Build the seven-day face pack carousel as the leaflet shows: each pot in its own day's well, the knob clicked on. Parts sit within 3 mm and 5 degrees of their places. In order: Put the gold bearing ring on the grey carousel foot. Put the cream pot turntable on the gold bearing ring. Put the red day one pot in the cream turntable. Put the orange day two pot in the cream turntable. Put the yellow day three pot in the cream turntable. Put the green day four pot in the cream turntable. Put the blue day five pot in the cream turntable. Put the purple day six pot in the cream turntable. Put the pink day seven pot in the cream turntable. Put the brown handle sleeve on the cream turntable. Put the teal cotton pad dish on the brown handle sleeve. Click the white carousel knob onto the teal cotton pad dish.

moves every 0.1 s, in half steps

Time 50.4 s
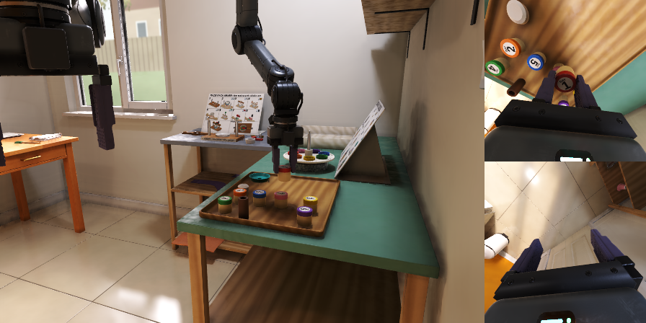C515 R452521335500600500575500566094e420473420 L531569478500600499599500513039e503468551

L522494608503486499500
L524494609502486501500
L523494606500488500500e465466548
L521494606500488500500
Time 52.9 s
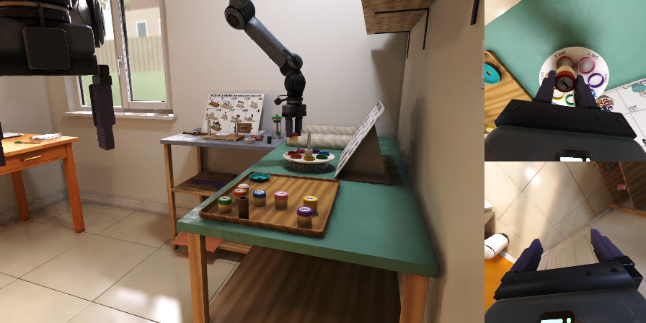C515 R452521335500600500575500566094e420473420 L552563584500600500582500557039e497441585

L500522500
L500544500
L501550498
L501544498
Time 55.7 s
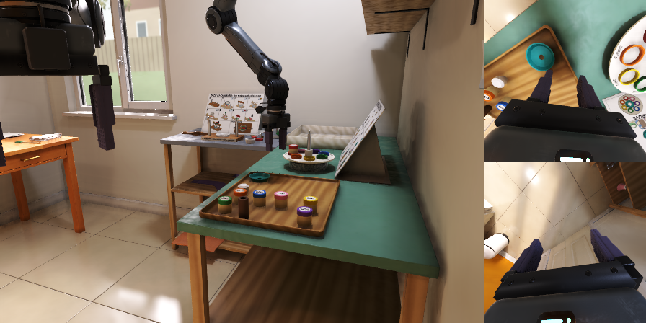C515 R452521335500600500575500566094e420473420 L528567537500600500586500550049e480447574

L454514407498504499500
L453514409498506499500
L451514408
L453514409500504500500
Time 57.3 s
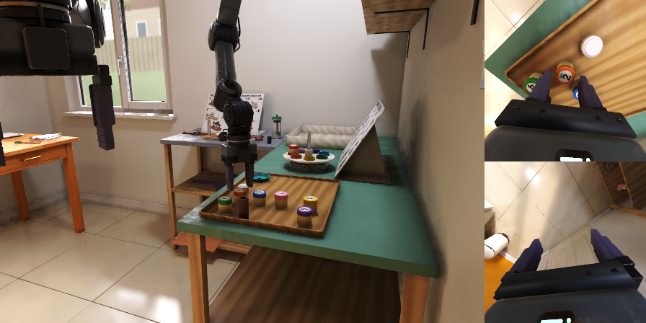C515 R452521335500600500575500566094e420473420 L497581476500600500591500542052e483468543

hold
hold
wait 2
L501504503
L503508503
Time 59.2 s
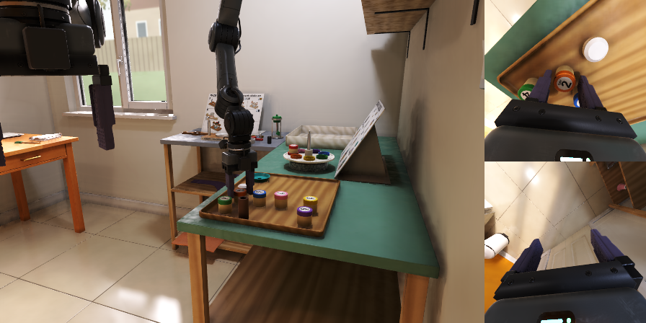C515 R452521335500600500575500566094e420473420 L498587476500600500591500541052e484469539

L500500500500500500460
hold
hold
L500500500500500500460
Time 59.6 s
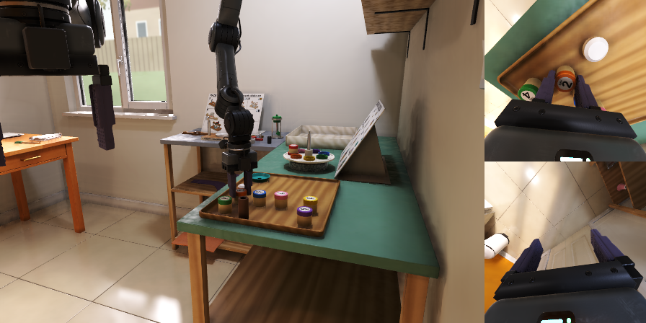C515 R452521335500600500575500566094e420473420 L498587476500600500591500541039e484469539

L500500500500500500490
L500482500500500500490
L501456503500500500490
L512440523
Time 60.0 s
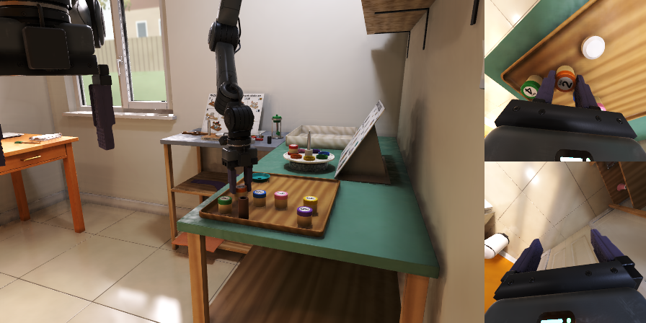C515 R452521335500600500575500566094e420473420 L498582476500600500591500541039e484468542

L525434546
L542444569
L552460585
L557476593e479460556
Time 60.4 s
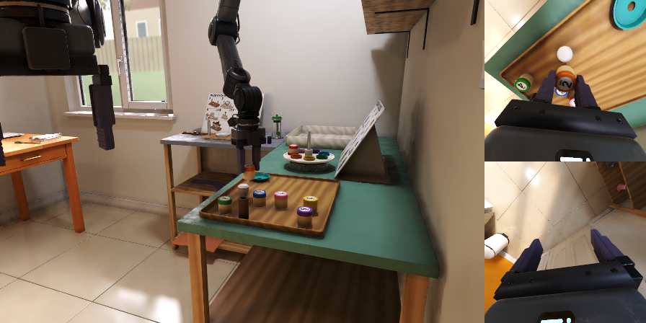C515 R452521335500600500575500566094e420473420 L506570490500600500591500541039e482461558

L556486595e479464543
L555490592
L557492593
L559492594
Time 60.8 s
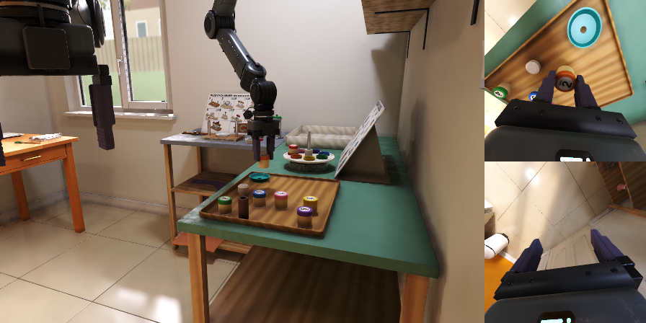C515 R452521335500600500575500566094e420473420 L518568511500600500591500541039e478453567

L557492593
L557492593
L556492595
L556492595
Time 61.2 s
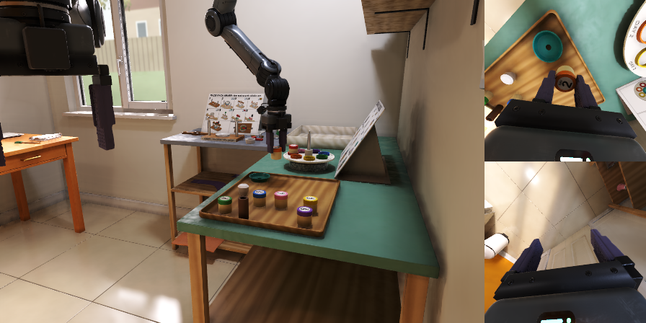C515 R452521335500600500575500566094e420473420 L530566532500600500591500541039e480449572

L557490593
L555490592
L555492592
L552494585
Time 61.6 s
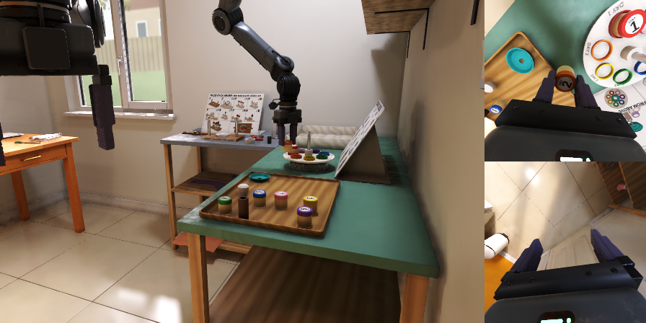C515 R452521335500600500575500566094e420473420 L541564550500600500591500541039e487447578

L547494576
L538494563
L530494551
L521496536
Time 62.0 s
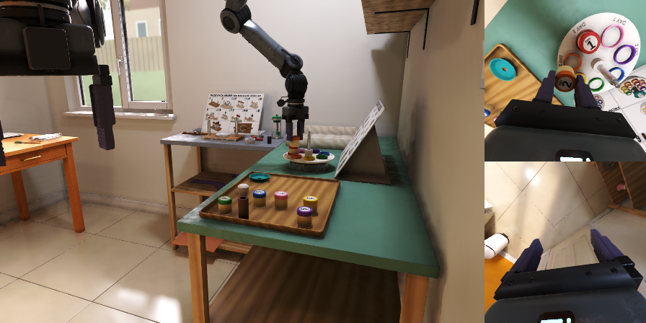C515 R452521335500600500575500566094e420473420 L551563567500600500591500541039e494445581

L515498524e511502500
L508500512
L503500503
hold
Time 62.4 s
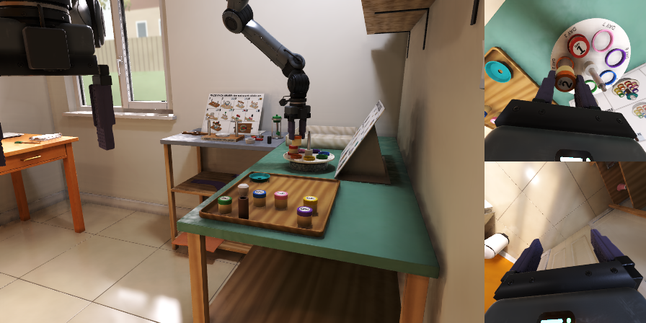C515 R452521335500600500575500566094e420473420 L553563570500600500591500541039e495445581

hold
hold
L500522500
L500546500
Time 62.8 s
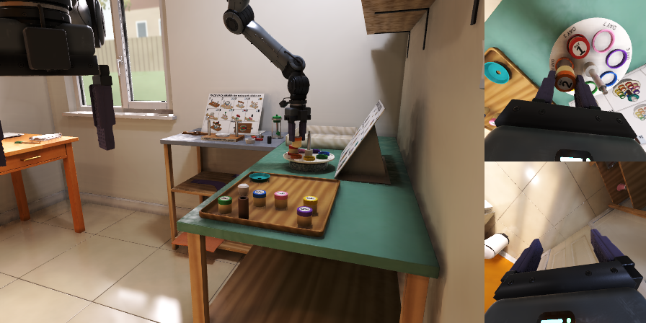C515 R452521335500600500575500566094e420473420 L553566570500600500591500541039e496446581

L499552497
L498544499
L499534502
L500526500
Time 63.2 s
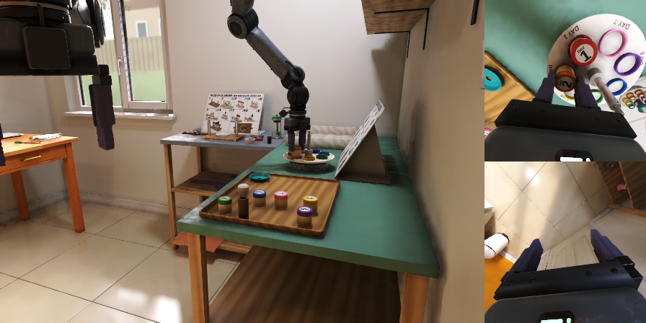C515 R452521335500600500575500566094e420473420 L553575570500600500591500541039e500450577

L500514500
hold
hold
L500502500500500500510
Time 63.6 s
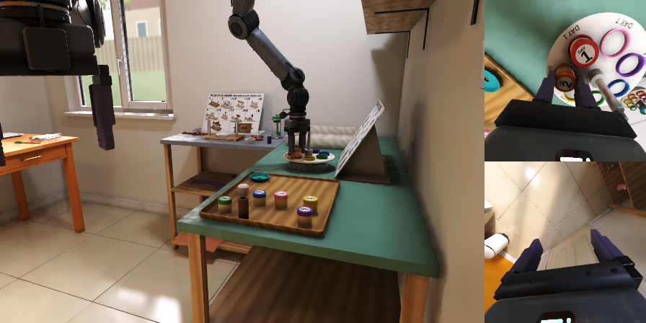C515 R452521335500600500575500566094e420473420 L553576570500600500591500541039e501451576

hold
hold
hold
hold
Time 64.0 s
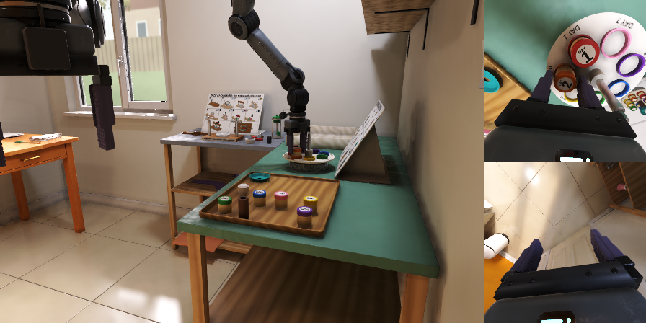C515 R452521335500600500575500566094e420473420 L553576570500600500591500541049e501451576

hold
L500486500
L500464500
L498456484
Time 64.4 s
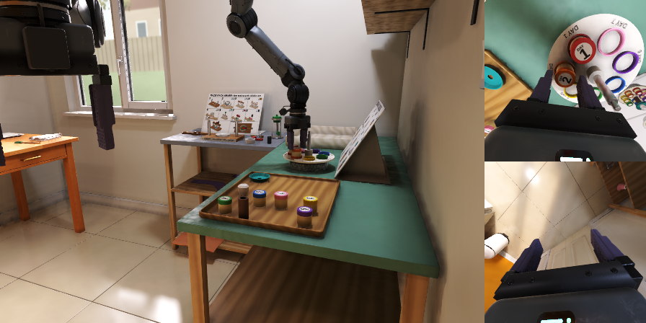C515 R452521335500600500575500566094e420473420 L553571570501600500591499541049e499449577

L497462453
L494476421499500502503
L494492405
L495502399500500500500
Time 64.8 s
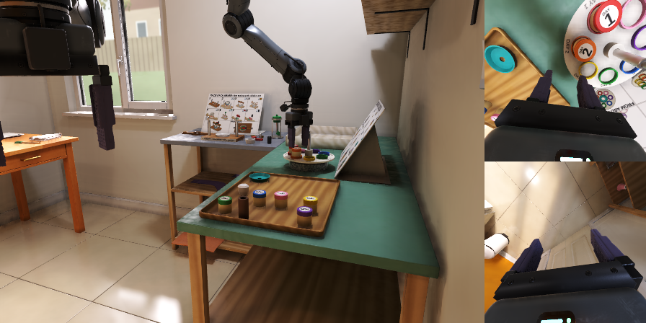C515 R452521335500600500575500566094e420473420 L552567552500600500591500541052e496450576

L494508395
L494510396
L493510398e497534457
L493510398
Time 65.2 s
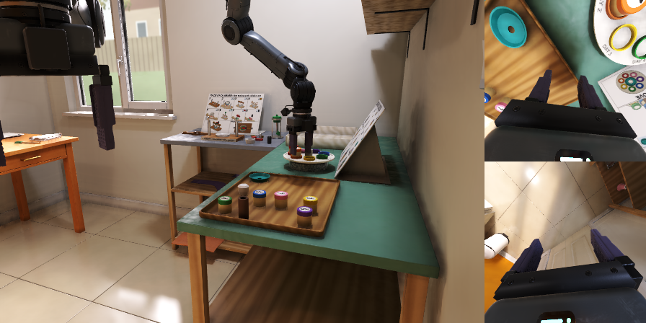C515 R452521335500600500575500566094e420473420 L551569530500600500591500541052e495457568

L491510397
L495510399
L495510397
L494510396500500500503
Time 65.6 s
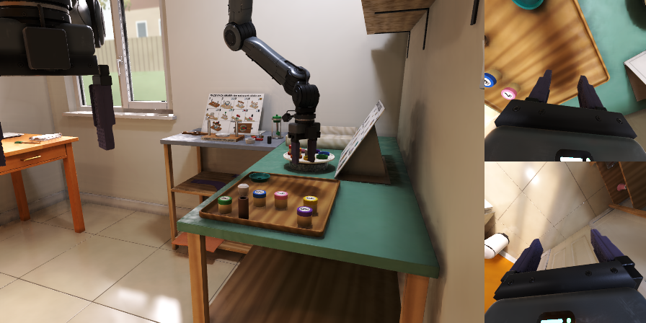C515 R452521335500600500575500566094e420473420 L550571510500600500591500541052e498464558

L493510398
L493510398
L493510398
L494510401500500500504
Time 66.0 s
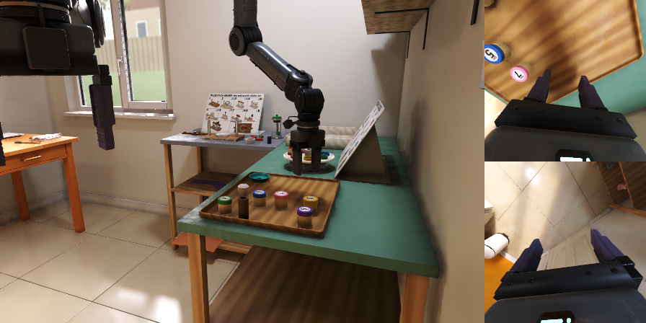C515 R452521335500600500575500566094e420473420 L548573487500600500591500541055e503470546

L493512403
L495514408
L496514421
L495516437
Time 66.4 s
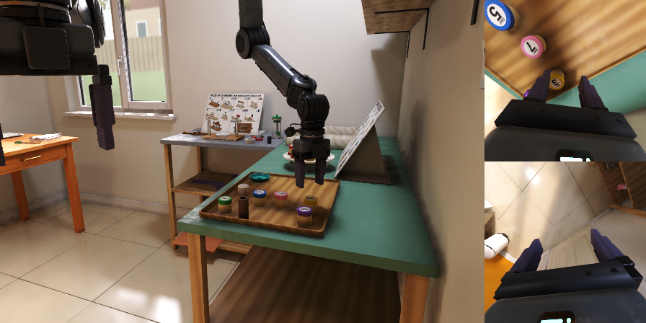C515 R452521335500600500575500566094e420473420 L547577465500600500591500541056e509473532

L496518450
L498518466
L499516482
L499512493
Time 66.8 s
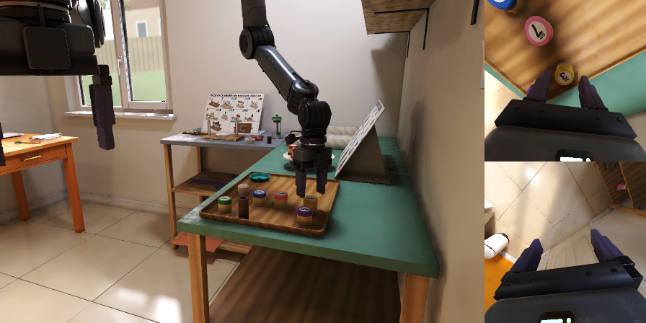C515 R452521335500600500575500566094e420473420 L547581459500600500591500541056e512474524

hold
hold
L501500498
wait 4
L500504500
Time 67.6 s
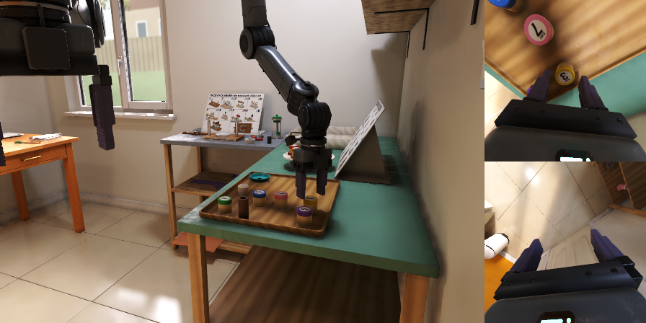C515 R452521335500600500575500566094e420473420 L547581459500600500591500541056e512474524

L501508498
L501510498
L500512500
L499512502
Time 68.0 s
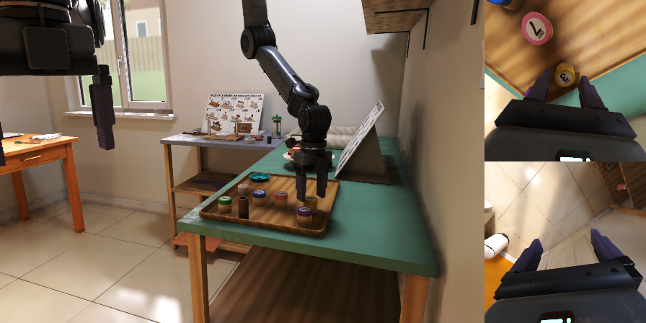C515 R452521335500600500575500566094e420473420 L547583459500600500591500541056e513474522

L500512500
L501510498
L500510500
L499510502
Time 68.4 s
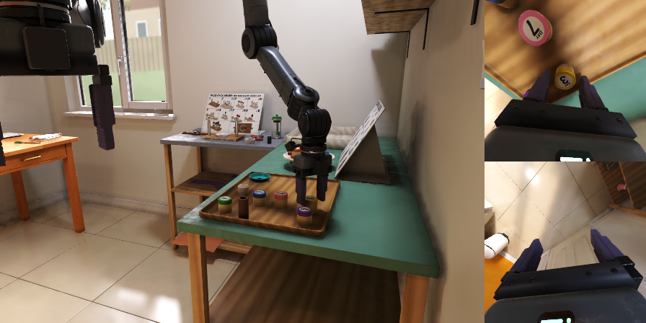C515 R452521335500600500575500566094e420473420 L547586458500600500591500541056e514474520

L500510500
hold
hold
hold
L499500502500500500460
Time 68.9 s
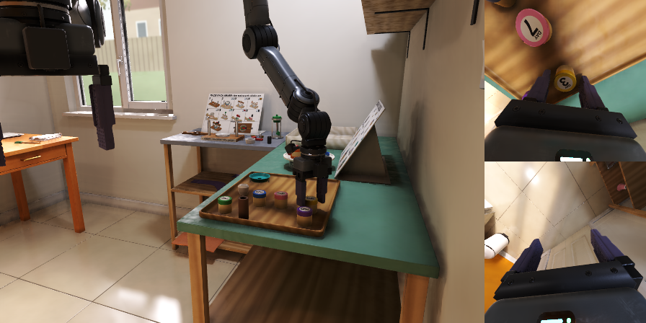C515 R452521335500600500575500566094e420473420 L547587458500600500591500541056e514474519

L499500502500500500460
L500500500500500500460
L500500500500500500460
L500500500500500500490
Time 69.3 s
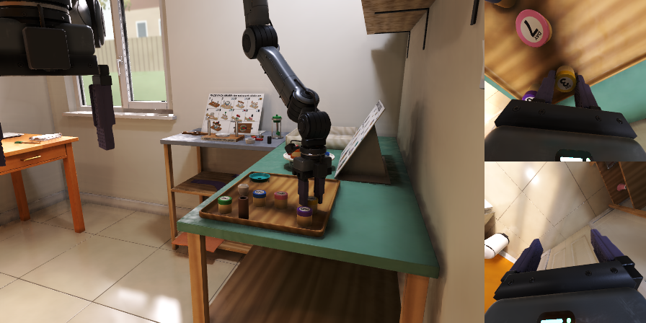C515 R452521335500600500575500566094e420473420 L547587459500600500591500541039e514474520

L500500500500500500490
L500498500500500500490
L500478500
L501456507
L506448536
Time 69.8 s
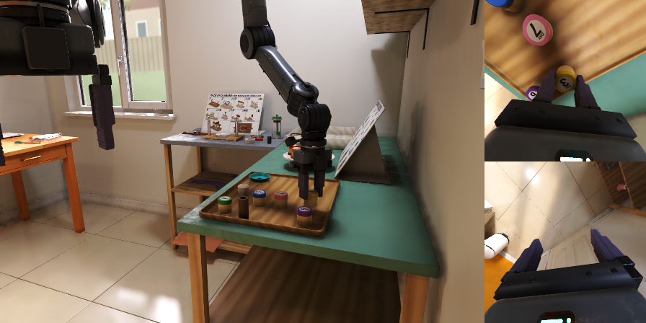C515 R452521335500600500575500566094e420473420 L547582459500600500591500541039e512474523

L513452569
L516464592
L519474600
L521482601
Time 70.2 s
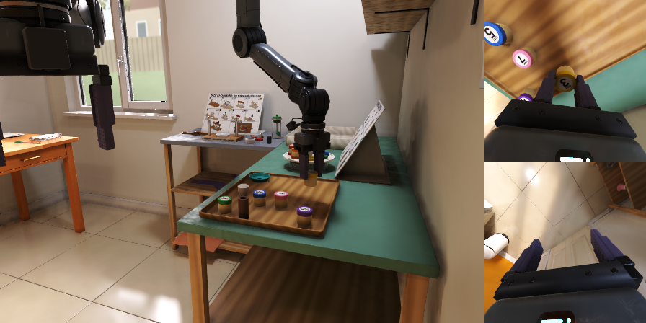C515 R452521335500600500575500566094e420473420 L550574477500600500591500541039e506472539

L520486603
L520486603
L520488603
L520488603
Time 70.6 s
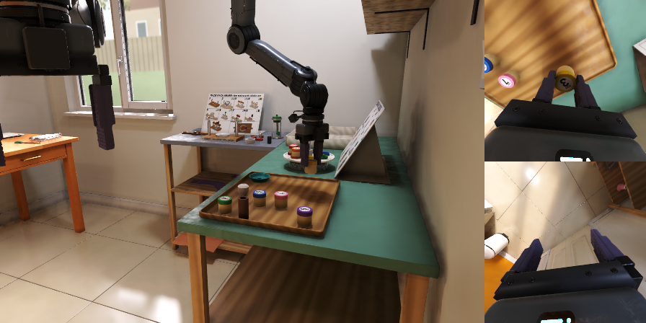C515 R452521335500600500575500566094e420473420 L555570502500600500591500541039e501467551

L520488603
L518488602
L518486602
L518486602
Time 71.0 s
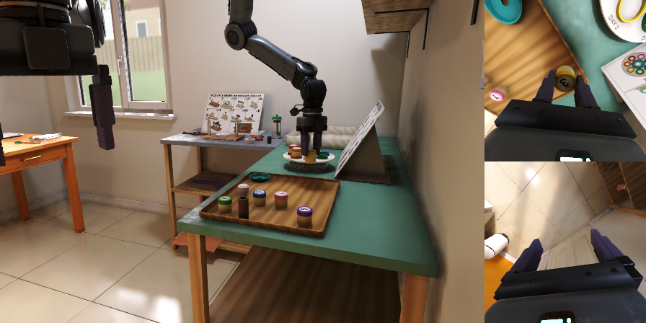C515 R452521335500600500575500566094e420473420 L559567525500600500591500541039e498462561

L520488603
L521488601
L520488599
L517488589
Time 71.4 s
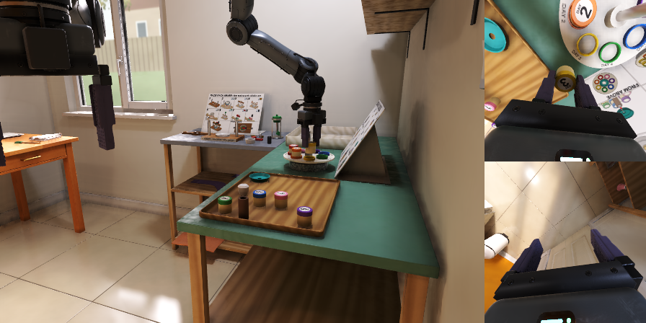C515 R452521335500600500575500566094e420473420 L563565547500600500591500541039e500457569

L514490576
L510492561
L510492551
L506496536
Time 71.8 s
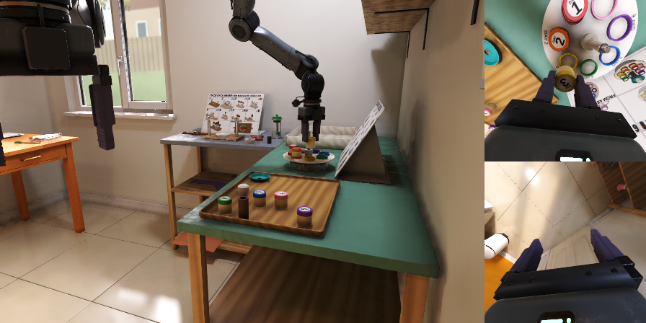C515 R452521335500600500575500566094e420473420 L565563560500600500591500541039e502453574

L505498524
L501498512
hold
hold
hold
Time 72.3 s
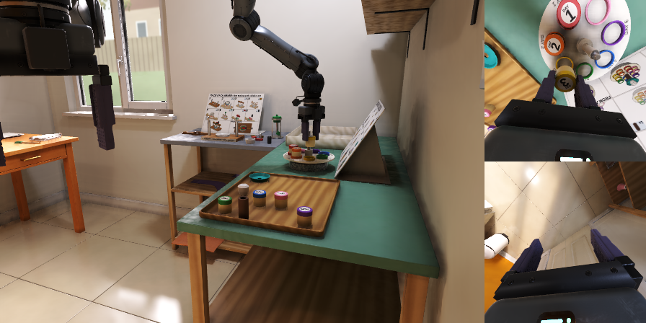C515 R452521335500600500575500566094e420473420 L565562562500600500591500541039e502452575

hold
L498524499
L498546499
L499550497e512520477
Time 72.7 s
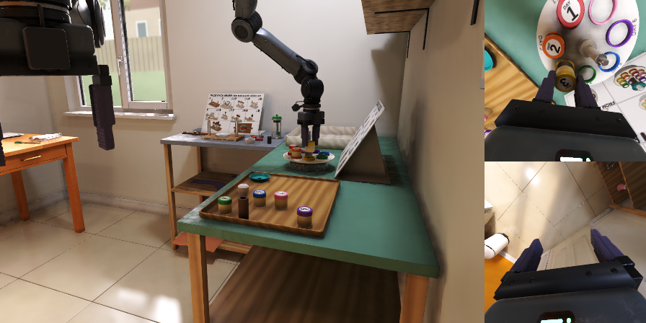C515 R452521335500600500575500566094e420473420 L565568562500600500591500542039e504454573

L500544500
L498536499
L500526500
L500514500
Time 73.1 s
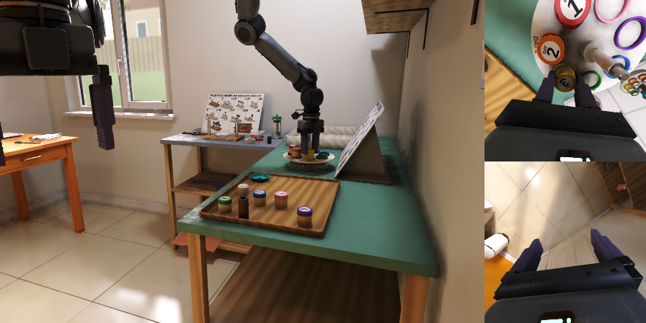C515 R452521335500600500575500566094e420473420 L565576562500600500591500541039e507457569

hold
hold
L500500500500500500510
hold
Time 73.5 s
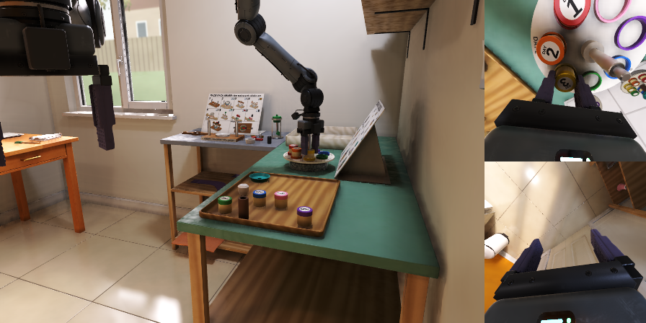C515 R452521335500600500575500566094e420473420 L565576562500600500591500541039e507457569

hold
hold
hold
hold
L500488500
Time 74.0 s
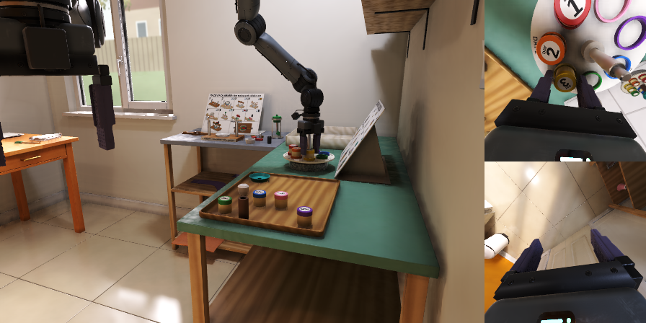C515 R452521335500600500575500566094e420473420 L565576562500600500591500541049e507457569

L500464500
L492454483500504500503
L477460453500510500500
L464474423500516500504
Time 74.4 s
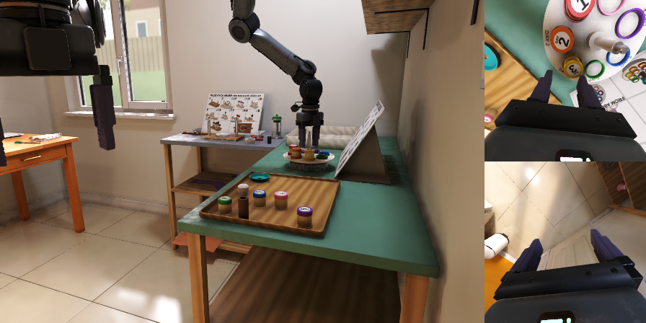C515 R452521335500600500575500566094e420473420 L562567555500600500593500537049e502455572

L458492407500520500500
L455504403500520500506
L454508403498522499500
L448508405498522499500
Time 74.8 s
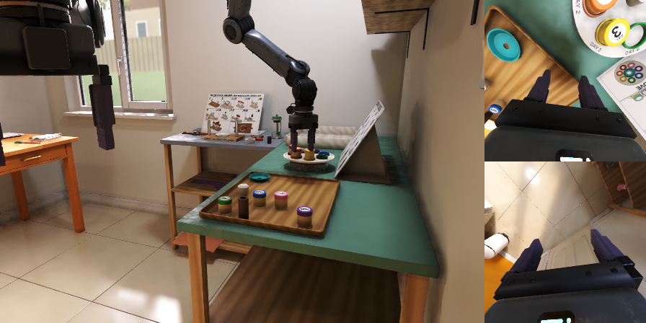C515 R452521335500600500575500566094e420473420 L552568534501600500598499521055e496456570

L444508409500522500500
L441510412499522502500
L438510413499522502500e492510483
L433510415500522500500e493510486
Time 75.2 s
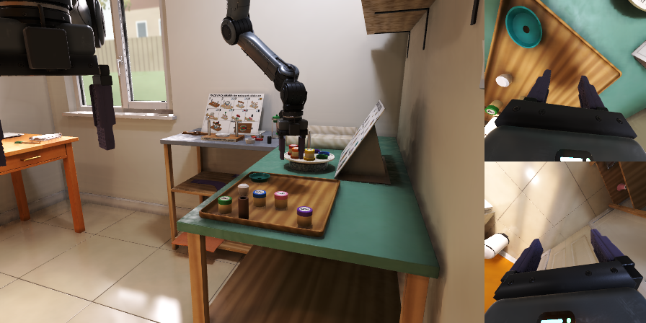C515 R452521335500600500575500566094e420473420 L539570514500600500600500504055e494458567

L429510418500520500500
L429508423500520500500
L427508424500522500500
L424510425500522500500
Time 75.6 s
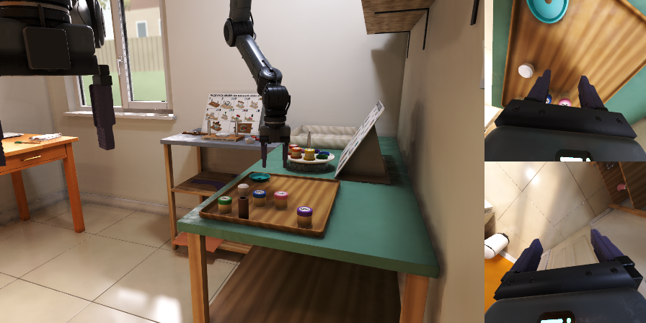C515 R452521335500600500575500566094e420473420 L523572497500600500599500488055e496461563

L424510425498522499500
L427508424498522499500
L427508424500522500500
L425510423500522500500
